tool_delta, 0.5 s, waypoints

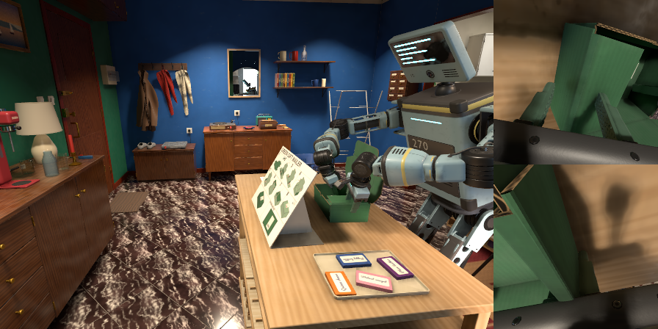R 434 512 1226, 38 92 0, -3 1 100, 9. L 412 447 986, 2 90 44, -3 -44 90, 56. Base. Camera 1351, 0 28 96, 100 1 0

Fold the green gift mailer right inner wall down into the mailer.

R498503506500492500516 L481511533550465492503 B500500500
